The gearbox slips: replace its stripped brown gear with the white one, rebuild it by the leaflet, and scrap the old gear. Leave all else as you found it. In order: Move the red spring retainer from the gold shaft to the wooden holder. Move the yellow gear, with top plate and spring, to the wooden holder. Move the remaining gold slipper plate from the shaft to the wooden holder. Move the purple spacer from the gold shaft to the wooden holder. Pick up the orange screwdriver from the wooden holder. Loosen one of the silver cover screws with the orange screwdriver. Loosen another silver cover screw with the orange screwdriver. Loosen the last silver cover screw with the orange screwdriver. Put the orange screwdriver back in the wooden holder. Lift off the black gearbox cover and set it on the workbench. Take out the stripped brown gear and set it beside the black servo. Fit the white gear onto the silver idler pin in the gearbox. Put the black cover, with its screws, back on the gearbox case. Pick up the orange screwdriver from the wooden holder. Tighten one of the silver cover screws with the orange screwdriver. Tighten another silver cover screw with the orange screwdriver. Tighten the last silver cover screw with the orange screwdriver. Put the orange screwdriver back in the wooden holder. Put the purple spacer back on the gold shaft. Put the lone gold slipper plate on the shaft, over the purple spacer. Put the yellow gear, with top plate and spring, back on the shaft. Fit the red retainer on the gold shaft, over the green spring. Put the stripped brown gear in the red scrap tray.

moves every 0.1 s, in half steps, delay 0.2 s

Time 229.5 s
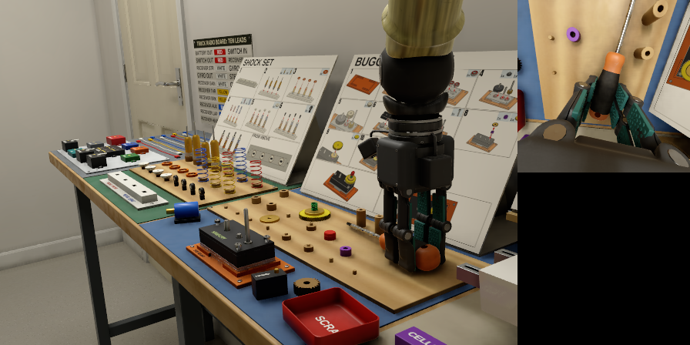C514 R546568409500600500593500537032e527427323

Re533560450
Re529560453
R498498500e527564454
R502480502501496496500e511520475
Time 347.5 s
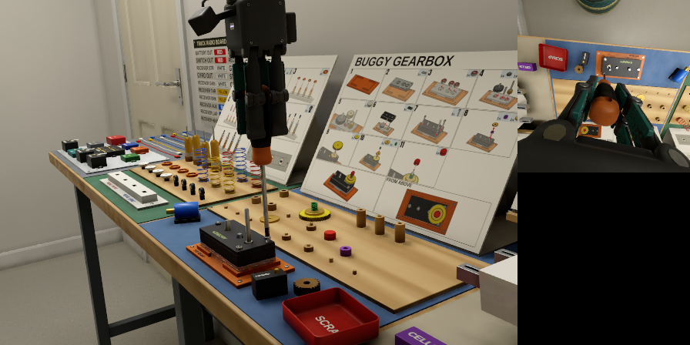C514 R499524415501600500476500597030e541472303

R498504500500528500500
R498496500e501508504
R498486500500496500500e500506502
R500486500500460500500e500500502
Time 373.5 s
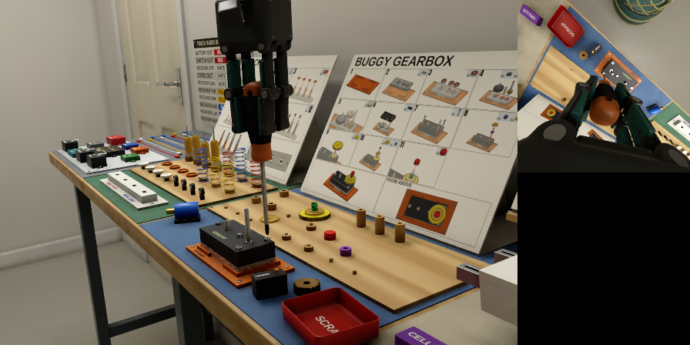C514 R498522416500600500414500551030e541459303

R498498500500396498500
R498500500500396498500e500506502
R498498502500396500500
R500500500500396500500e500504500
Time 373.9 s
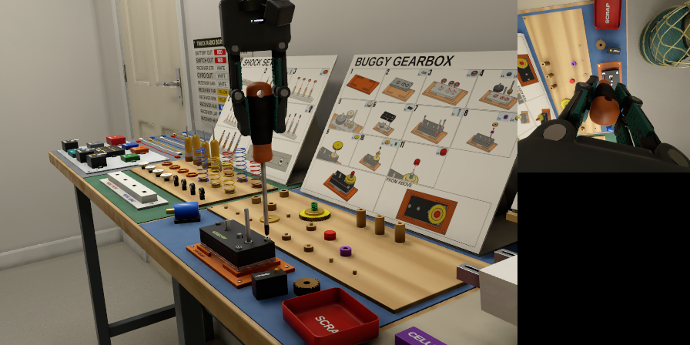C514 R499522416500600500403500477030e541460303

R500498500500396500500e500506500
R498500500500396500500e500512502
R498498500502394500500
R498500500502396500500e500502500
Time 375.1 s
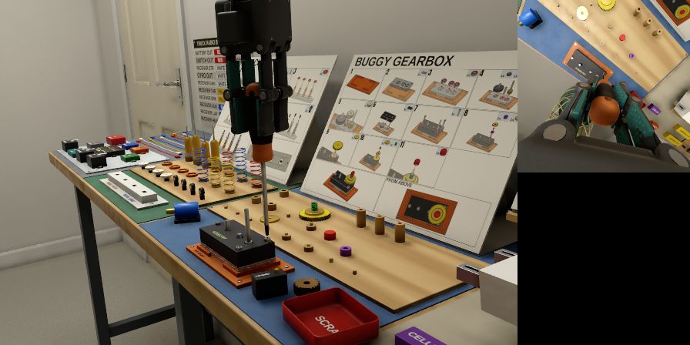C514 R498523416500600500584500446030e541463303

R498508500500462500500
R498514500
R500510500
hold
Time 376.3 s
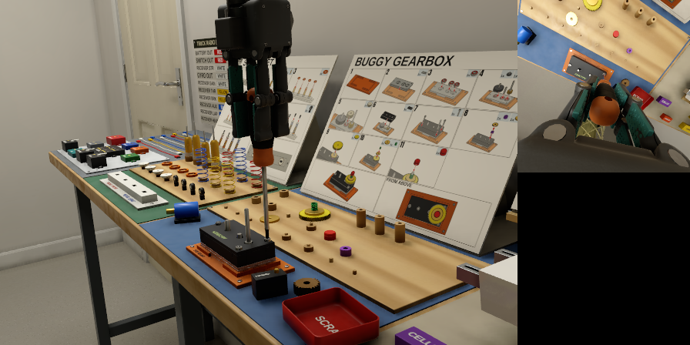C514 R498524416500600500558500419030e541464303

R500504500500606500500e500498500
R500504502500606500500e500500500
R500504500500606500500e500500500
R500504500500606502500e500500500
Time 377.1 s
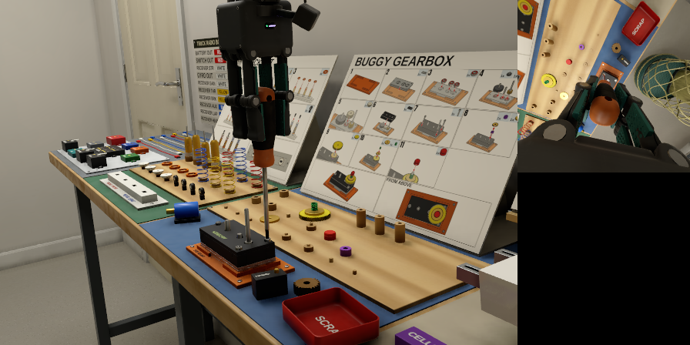C514 R499524416500600500419500441030e541462303

R500504500500604500500
R500504500502606500500e500498498
R500504500500606500500e500504500
R500504500500604500500
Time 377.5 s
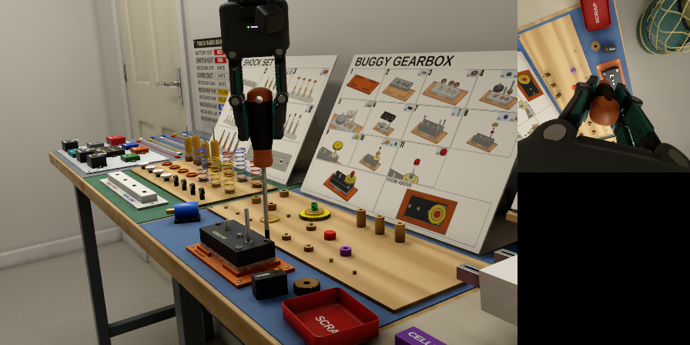C514 R499524416500600500403500525030e541461303

R500504500500606500500e500498500
R498504500500606500500
R498504500500606500500e500498500
R500504500500604500500
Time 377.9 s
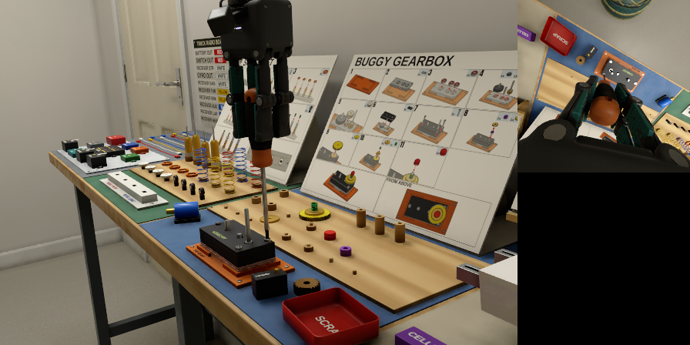C514 R499524415500600500440500580030e541461303

R500504500500588500500e498498502
R500502500500566500500
R500494500500538500500
R500486500500506500500
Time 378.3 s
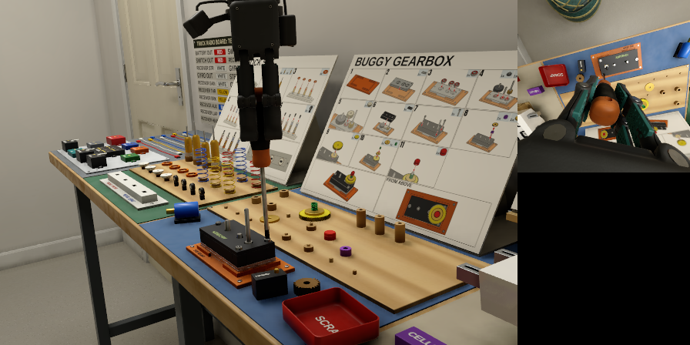C514 R499524415500600500510500600030e541459303

R498486500500458498500e502500498
R498492500500418498500e500506502
R500500502500400500500e500508502
R500502502500398500500e500510502
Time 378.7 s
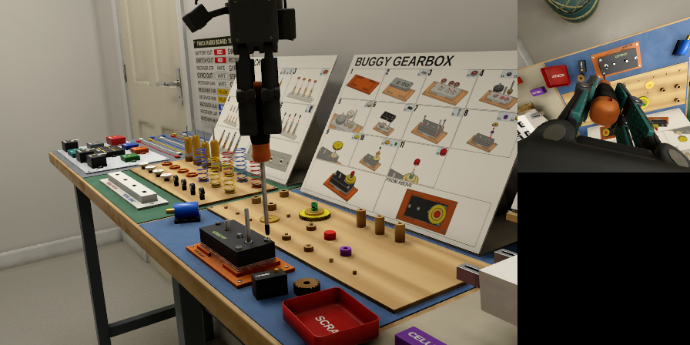C514 R499522415500600500484500599030e541459303

R500500500500398500500
R498498500500396498500e502504498
R498496500502396498500
R498500500500396500500e500504500
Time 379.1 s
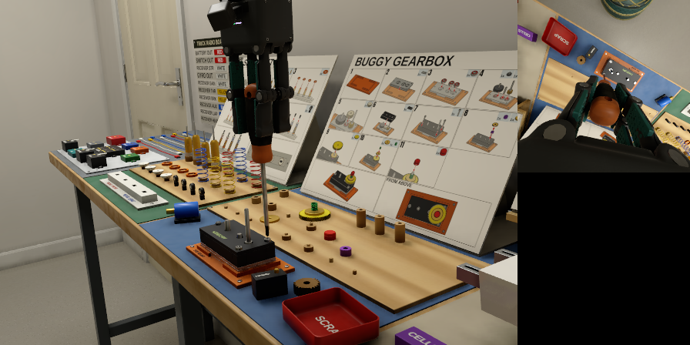C514 R499523415500600500426500567030e541460303

R500500502500396500500e502508498
R500500502500394500500e500510502
R498498502500396498500e500506502
R498500500500398498500
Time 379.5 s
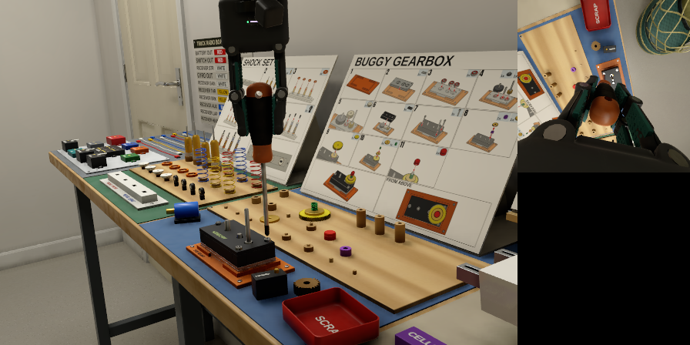C514 R499523416500600500400500495030e541461303

R498500500500396500500e500502500
R498500500500396500500e502510498
R498500500500396500500
R498498500500396500500e500502500
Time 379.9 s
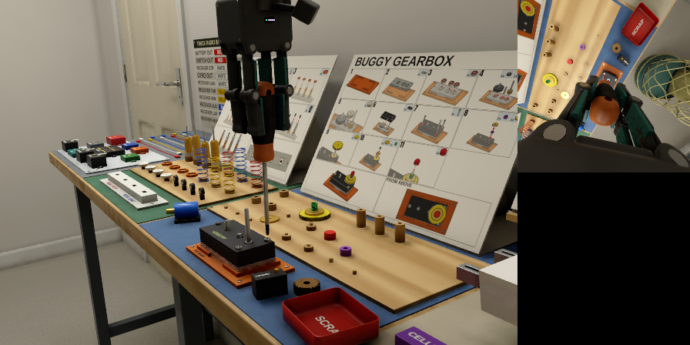C514 R499523416500600500440500420030e541463303

R498498500500396500500e500506500
R498500498500396500500e500506500
R498498500502396500500e500502500
R498500500502396500500e500504500
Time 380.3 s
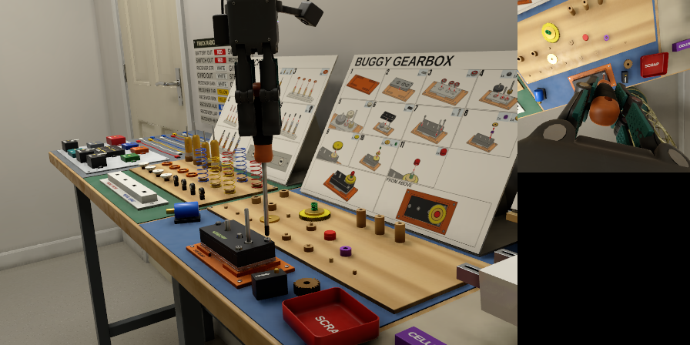C514 R499523416500600500513500401030e541463303

R498498500500396498500e502506498
R500500498500396498500
R500500500500400500500e500502500
R500500500500414500500
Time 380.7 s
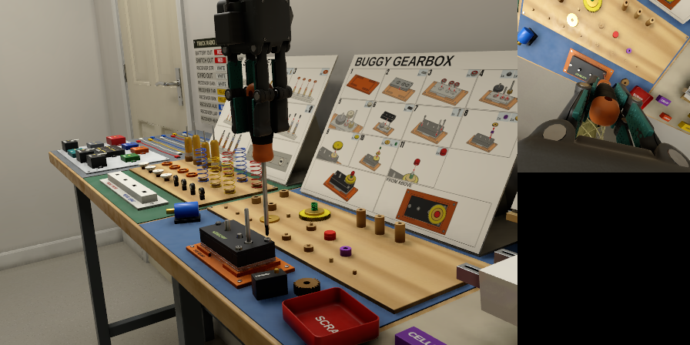C514 R498523416500600500579500438030e541464303

R498500500500434500500e502506498
R498506498500464500500
R498514498500488500500
R500512500
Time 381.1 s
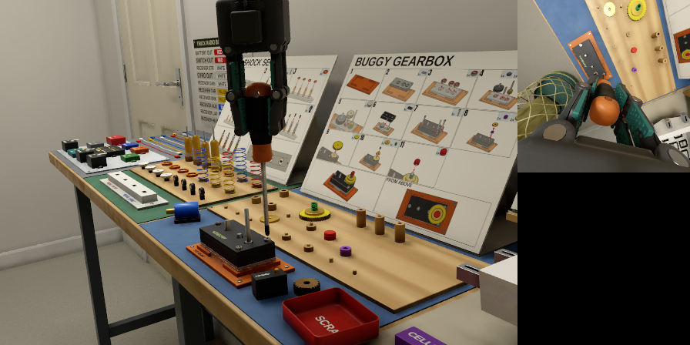C514 R498523416500600500599500483030e541465303

R500504500500500500500
hold
hold
R500504502500544500500e500502500
R500506502500586500500e499506504
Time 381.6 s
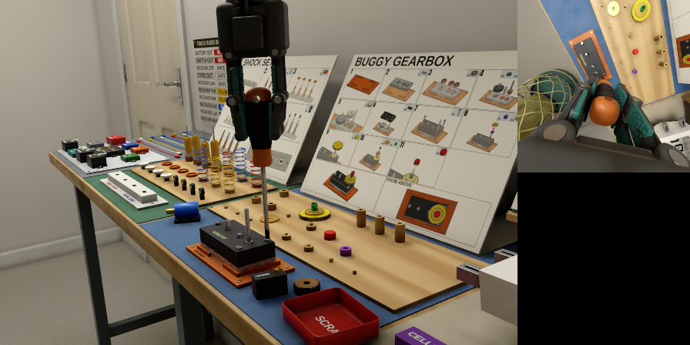C514 R498524415500600500599500484030e541465303

R500506502500604500500
R500506502500606500500e500498500
R500506500500608500500e500502500
R500506500500606500500
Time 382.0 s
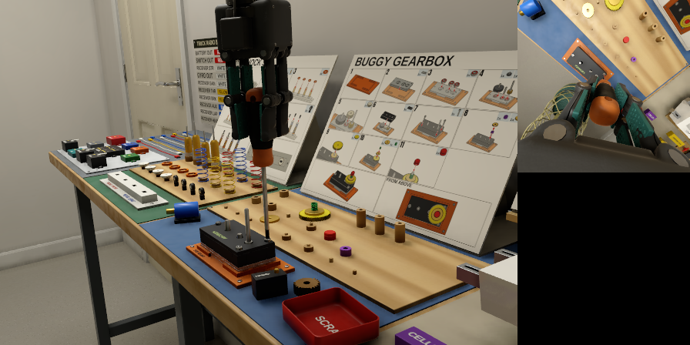C514 R498524416500600500573500431030e541465303

R500506500500606500500e500498500
R500506500500606500500e500502500
R500506502500606502500e500502500
R502506502500608502500e500500500
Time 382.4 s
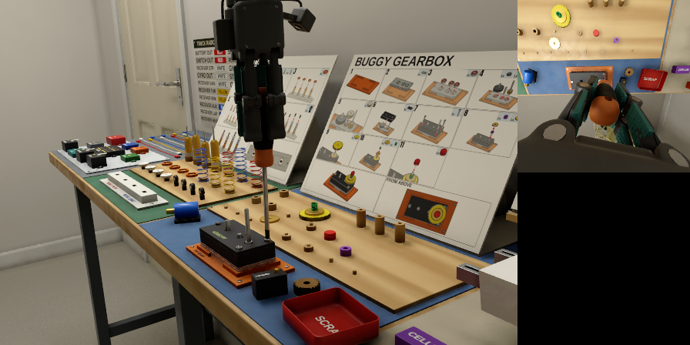C514 R498524416501600500504500400030e541464303

R500506500500606500500e500500500
R500506500500606500500e500502500
R500506500500606500500
R500506500500606502500e498498502
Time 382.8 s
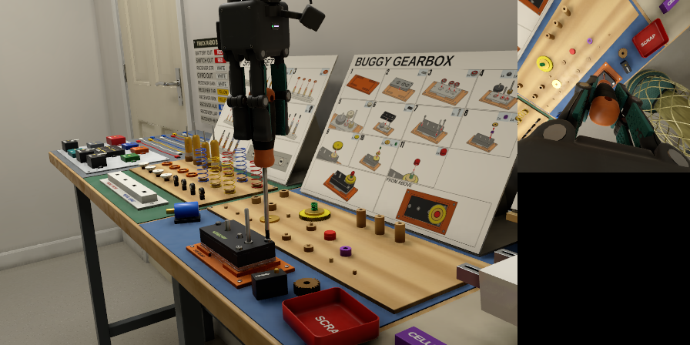C514 R499525416500600500440500420030e541464303

R500506500500608500500e500502500
R500506500500606500500
R500506500500606500500e500496500
R498506500500606500500e500500500
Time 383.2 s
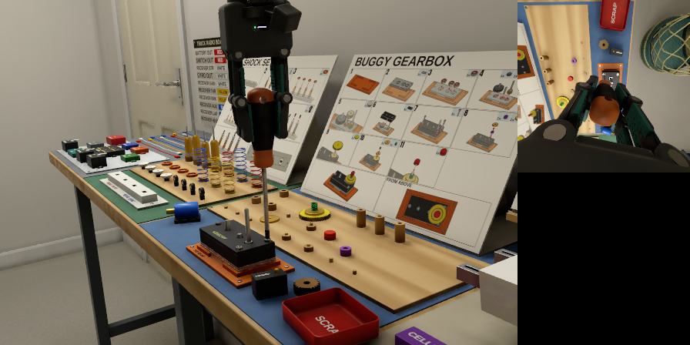C514 R499525415500600500401500486030e541464303

R498506500500606500500e500500500
R500506500500606500500e500498500
R500506500500606500500e500500500
R500506500500606500500e500498500
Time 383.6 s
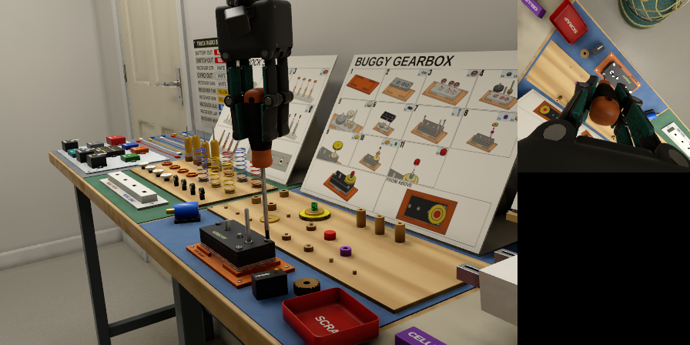C514 R499525415500600500419500559030e541462303

R498506500500606500500e500498500
R498506500500606500500e500498500
R498506500500608500500e500500500
R500506500500606500500
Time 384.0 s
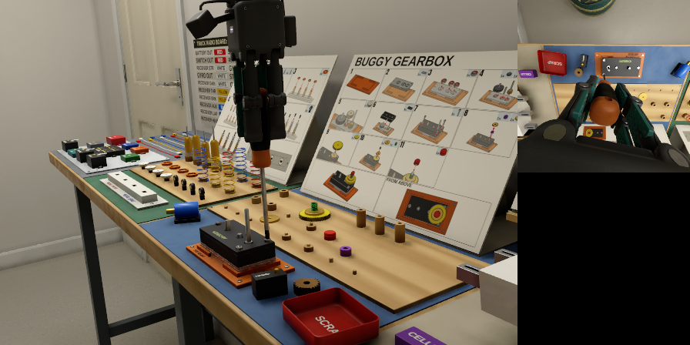C514 R498525415500600500494500600030e541461303

R500506500500606500500e500498500
R500506500500578500500
R500506500500536500500
hold
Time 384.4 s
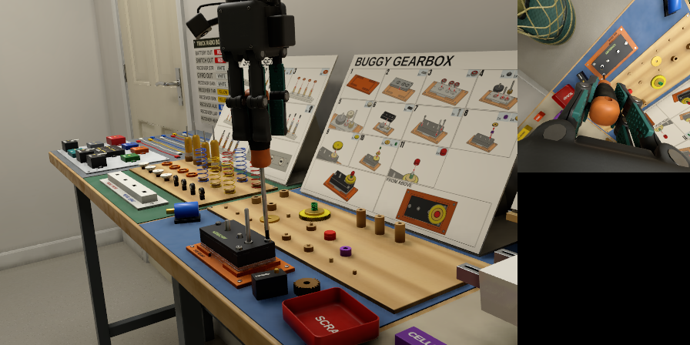C514 R498525415500600500563500577030e541460303

R500500500500496500500
hold
hold
hold
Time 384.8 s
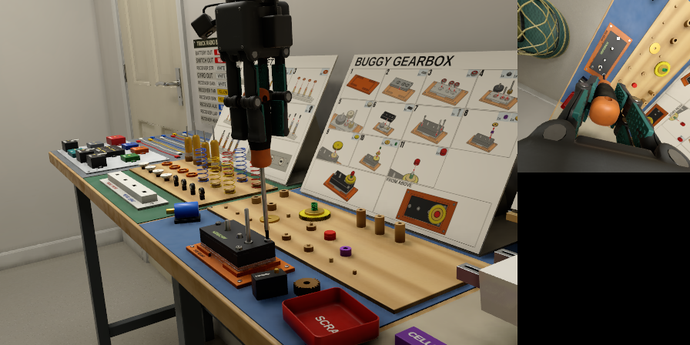C514 R498525415500600500567500574030e541460303

hold
R498500502
hold
R498498502500498498500
hold
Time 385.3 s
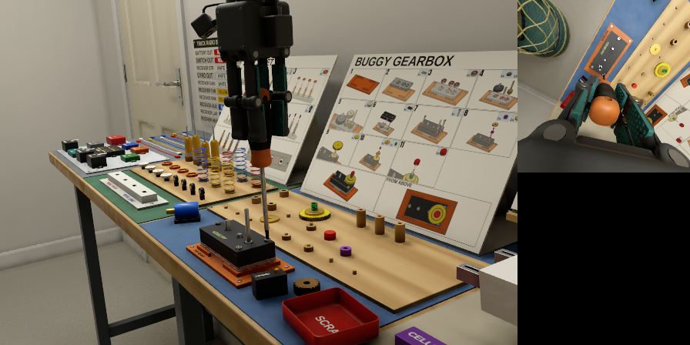C514 R498525415500600500567500574030e541460303

R500496500500502500500
R500494500
hold
R498496500500496500500
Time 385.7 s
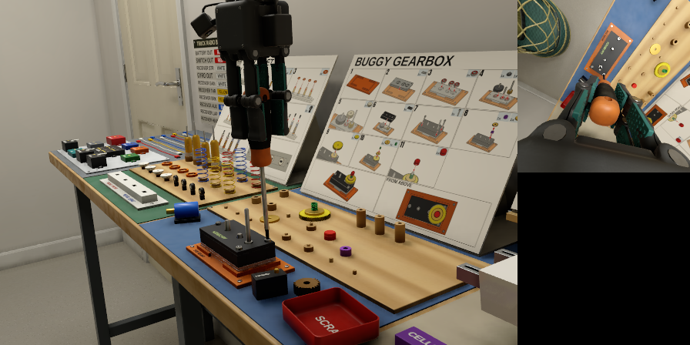C514 R498524416500600500567500574030e541460303

R498496500500498500500
hold
hold
hold
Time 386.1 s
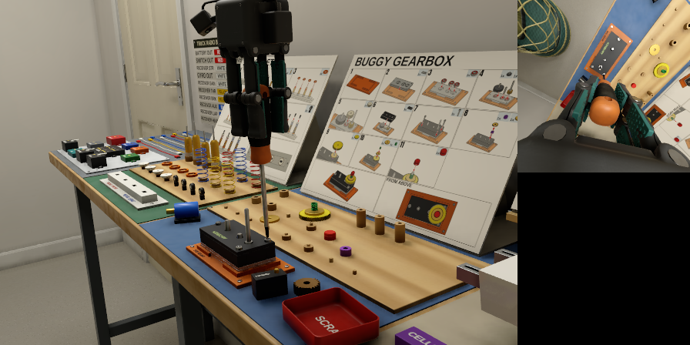C514 R498523416500600500566500575030e540459303

hold
Re496468501
Re493446504
Re490436502
Re489442504
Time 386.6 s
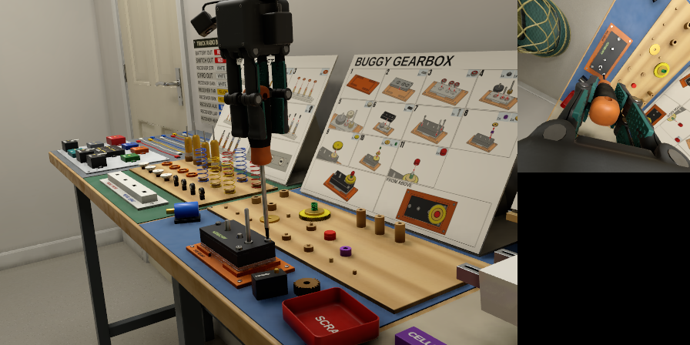C514 R498524416500600500566500575030e540453303

Re487442505
Re485442507
Re483440508
R498498500e482442510
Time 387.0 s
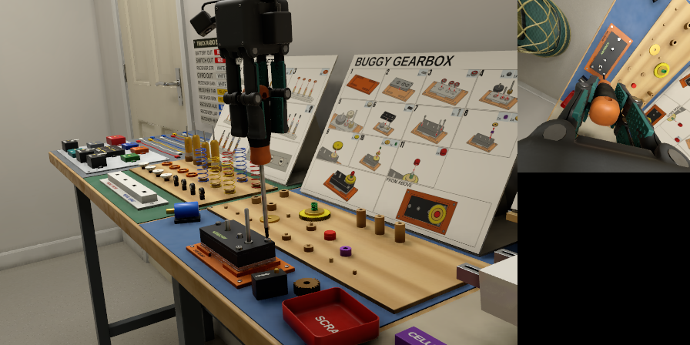C514 R498524416500600500566500575030e537441305

Re480444510
Re478442511
Re476442513
Re476446513
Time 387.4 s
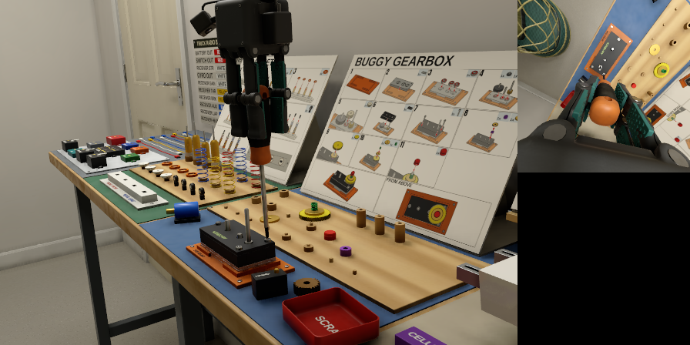C514 R498524416500600500566500575030e534431306

hold
hold
hold
R516478509
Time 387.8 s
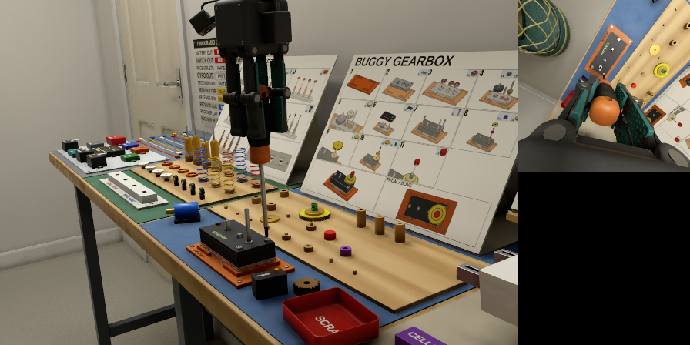C514 R498524416500600500566500575030e530421308

R532462516504502501500
R555470511518512509500
R578494500534520516500
R591510496541522520500e544570387
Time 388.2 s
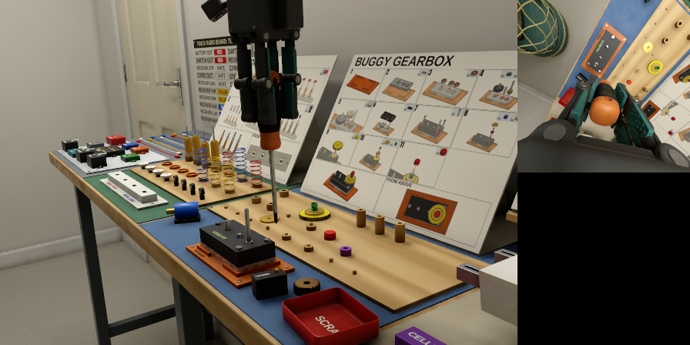C514 R505518418498600505569498572030e531421303

R591520498544522524500
R588528502542522526500
R585530505540522527500
R583536506540522527500
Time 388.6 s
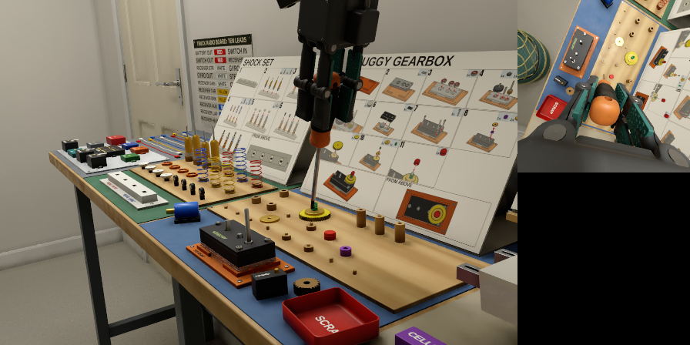C514 R524522418484592535581492558030e539437282

R579550506541520528500
R558578504539518531500e512594451
R533596503537516529500e508580470
R512584508524512520500e505550493
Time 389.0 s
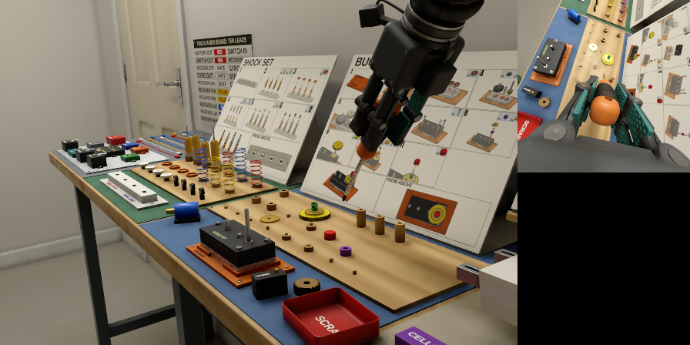C514 R539531419474577559589495546030e542451271

R500556510e502524510
R493528507
R495510503
hold
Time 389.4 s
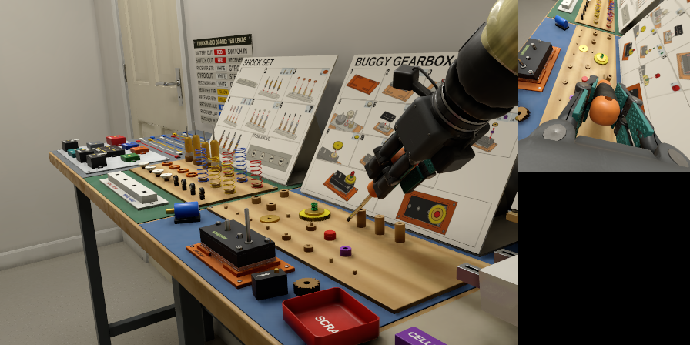C514 R541547421470565570592500539030e543463270

hold
R500500500498500498507
R502502498493500497500
R501508494487500495500
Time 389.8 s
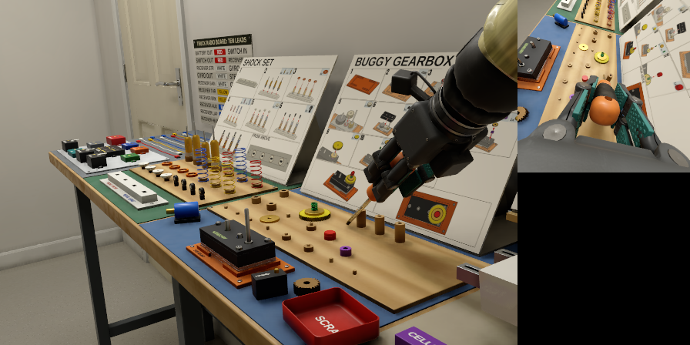C514 R541547421471565570592500539030e543463270

R502516489480500492500
R503522487473500489500
R507528484467500486500
R507530482462500485500e486428570
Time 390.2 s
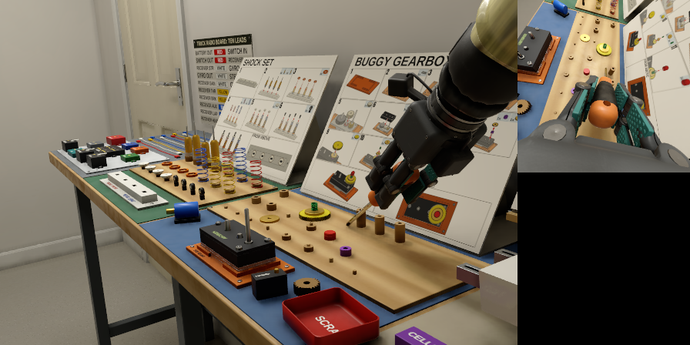C514 R542549419473573563592500539031e543457274

R507530484460502484500e481430579
R507532484460502482500e479438588
R505534487460500482500e474442593
R503536487460500484500e471452600
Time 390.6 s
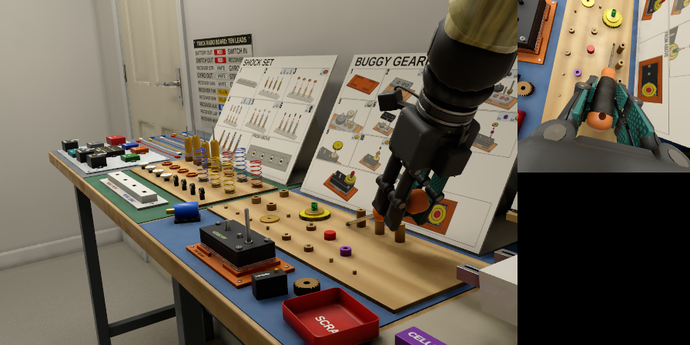C514 R544557415484591539592500539031e539441291

R504534489462500483500
R502532491464500485500
R503528493467500486500
R501522496475500489500
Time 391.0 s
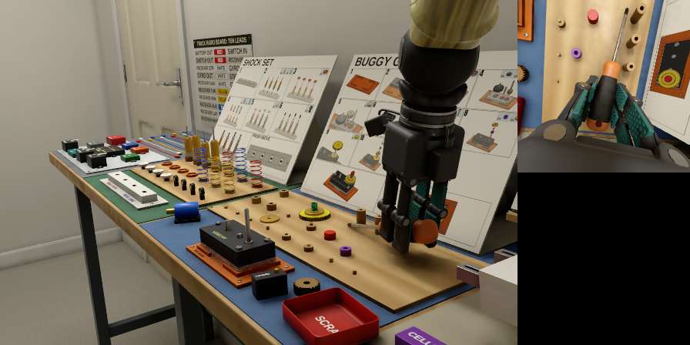C514 R545564412494599514592500539031e533433311

R500514498482500491500
R500506498
hold
hold
